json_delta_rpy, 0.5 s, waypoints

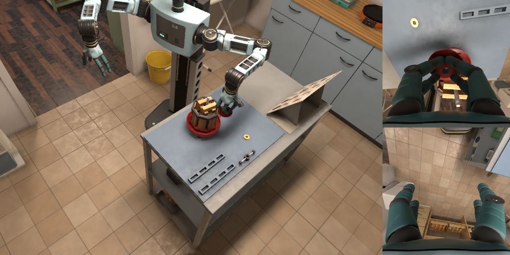R 554 -133 341, 0 0 -100, 0 100 0, 112, tips 19 -66 131, 19 66 131, -19 66 131, -19 -66 131. L 324 503 254, 0 1 -100, 92 -38 0, 0, tips 19 6 129, 19 -11 129, -19 -19 131, -19 16 130. Base. Camera 1223 767 1285, -54 -27 -80, -54 83 9

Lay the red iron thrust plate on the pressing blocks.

{"right": {"position": {"x": -0.3, "y": 0.0, "z": 0.1}, "rotation": {"roll": 0.1, "pitch": -0.1, "yaw": 0.0}}, "left": {"position": {"x": -9.7, "y": -109.7, "z": 47.2}, "rotation": {"roll": -0.5, "pitch": 0.1, "yaw": -3.9}, "grip": 0.01, "thumb": {"thumb_x": -1.1, "thumb_y": -9.4, "thumb_z": -4.5}, "index": {"index_x": 0.0, "index_y": 13.4, "index_z": -5.9}, "middle": {"middle_x": 0.0, "middle_y": 18.8, "middle_z": -7.0}, "ring": {"ring_x": 0.0, "ring_y": -15.6, "ring_z": -6.6}}, "base": {"forward": -0.1, "left": 0.1, "turn_left": 0.0}}
